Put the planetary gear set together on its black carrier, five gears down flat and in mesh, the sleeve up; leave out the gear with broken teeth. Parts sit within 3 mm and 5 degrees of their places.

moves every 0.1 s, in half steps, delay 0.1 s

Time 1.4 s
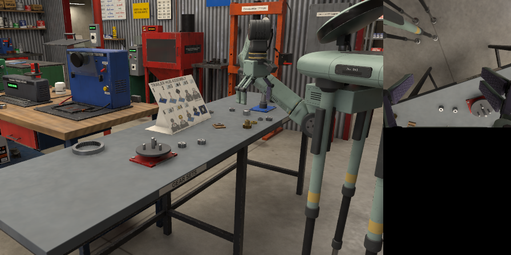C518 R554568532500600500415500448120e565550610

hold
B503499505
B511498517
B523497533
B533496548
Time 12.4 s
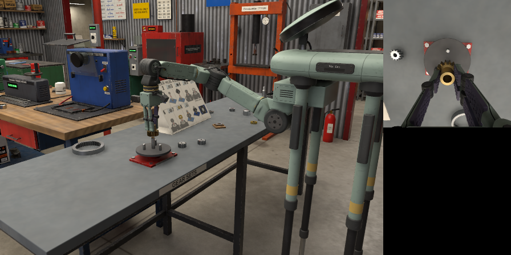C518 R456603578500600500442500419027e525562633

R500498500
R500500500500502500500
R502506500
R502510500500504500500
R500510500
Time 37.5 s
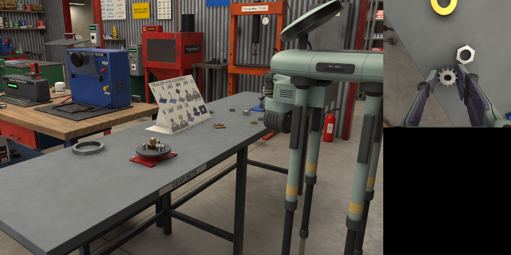C518 R619634728500600500453500588038e661585649

R489406491
R475402477
R458412462
R439436445500502498500
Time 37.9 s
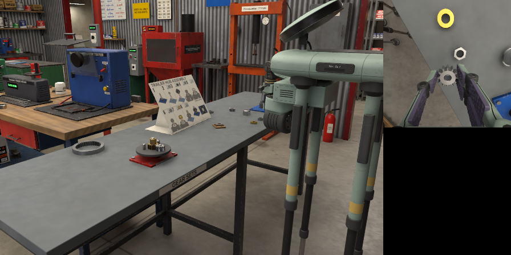C518 R616617725500600500453500588038e659576648

R426460432
R420484429
R418494427
R417500425498502502500
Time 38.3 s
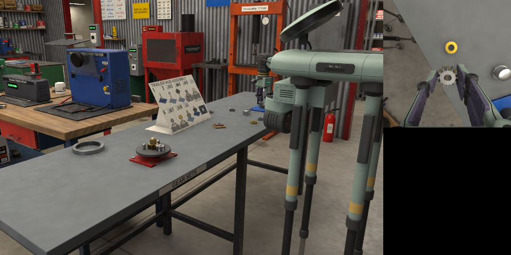C518 R599607710502600501453500588038e658569646

R415500423
R415500425
R413500425
R413500423498502502500
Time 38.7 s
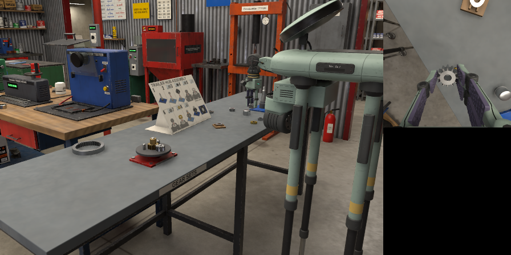C518 R584607696501600501454500589038e656567647

R415500423e468500532
R413500425e460504538
R413502425
R413500423e444492539
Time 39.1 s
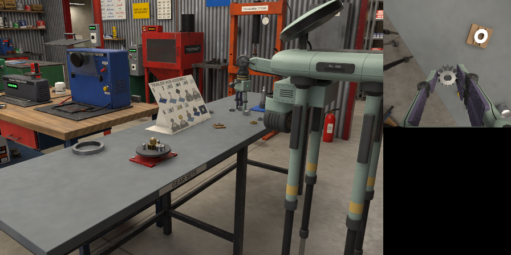C518 R566607680501600501455500589038e649565652

R417500425500502500500e439502546
R418500427e430496542
R418500427e420504545
R415500425e414500541
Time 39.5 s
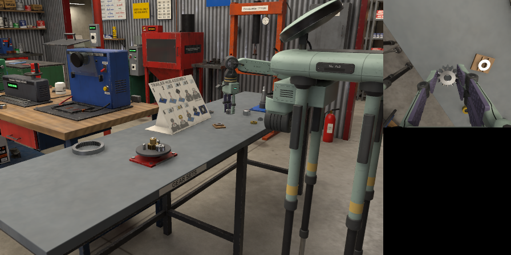C518 R548608664501600501456500590038e636563661

R416500427498502502500e410488529
R418500427e402498530
R415500423e395496524
R415500425e389502520
